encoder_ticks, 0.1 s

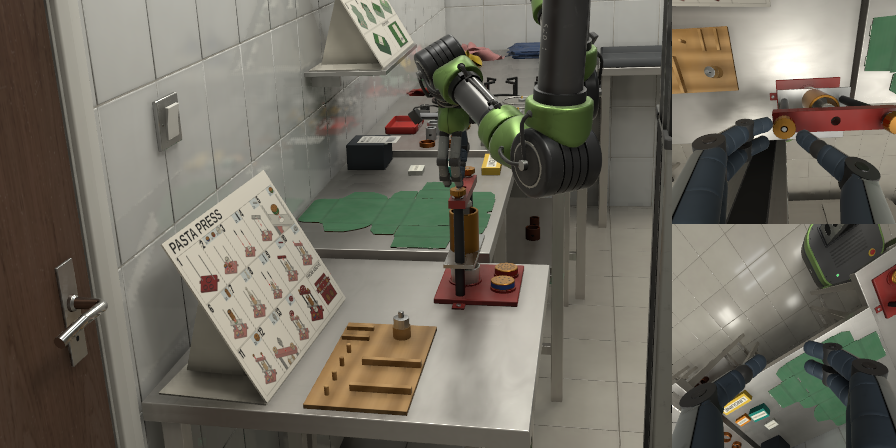R joints 79 0 125 -23 -93 -149, 114 -615 1098, 1 2 -100, 47 88 2, 40, tips 0 -28 144, 12 29 146, -12 29 146. L joints -52 -3 116 28 -84 139, 287 -127 1031, 0 0 -100, -13 -99 0, 27, tips 0 22 144, 12 -21 146, -12 -23 146. Torso joints 787. Base. Camera 37 1556 1522, 26 -91 -32, -96 -26 -7
2948,2052,3474,1782,988,349,40,0,-28,144,12,29,146,-12,29,146,1456,2019,3369,2362,1094,3626,27,0,22,144,12,-21,146,-12,-23,146,787,0,0,2048

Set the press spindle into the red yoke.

2836,1973,3538,1758,955,416,52,0,-35,145,12,34,147,-12,34,147,1501,2020,3399,2375,997,3564,35,0,27,145,12,-26,147,-12,-26,147,787,0,0,2048
